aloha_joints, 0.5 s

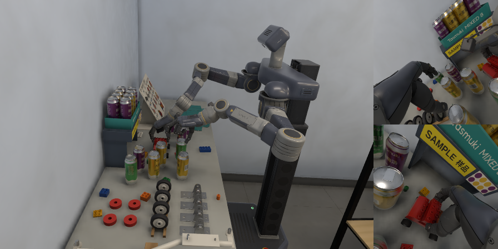R joints -2 96 -111 69 66 -63 83, 582 67 907, -2 0 -100, 100 -1 -2, 57, tips 15 12 124, 24 84 125, 7 84 125, -10 43 56, -22 42 51. L joints 81 87 -85 125 45 -57 57, 492 270 1035, 37 0 -93, -93 0 -37, 73, tips 15 -3 125, 24 -91 125, 6 -91 125, -10 -40 66, -21 -39 60. Torso joints 553. Base. Camera 485 1296 1568, -3 -91 -42, -100 0 6
[1.407, 1.516, -1.479, 2.189, 0.777, -0.989, 0.994, 0.76, 0.015, -0.003, 0.125, 0.024, -0.091, 0.125, 0.006, -0.091, 0.125, -0.010, -0.040, 0.066, -0.021, -0.039, 0.060, -0.032, 1.677, -1.945, 1.206, 1.150, -1.098, 1.456, 0.60, 0.015, 0.012, 0.124, 0.024, 0.084, 0.125, 0.007, 0.084, 0.125, -0.010, 0.043, 0.056, -0.022, 0.042, 0.051, 0.553, 0.000, 0.000, 0.000]

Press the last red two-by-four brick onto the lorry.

[1.407, 1.516, -1.479, 2.190, 0.777, -0.989, 0.994, 0.76, 0.015, -0.003, 0.125, 0.024, -0.091, 0.126, 0.007, -0.091, 0.125, -0.010, -0.041, 0.066, -0.021, -0.039, 0.060, -0.038, 1.656, -1.953, 1.197, 1.130, -1.088, 1.467, 0.44, 0.018, 0.051, 0.114, 0.023, 0.062, 0.123, 0.006, 0.065, 0.120, -0.011, 0.042, 0.056, -0.021, 0.042, 0.051, 0.553, 0.000, 0.000, 0.000]
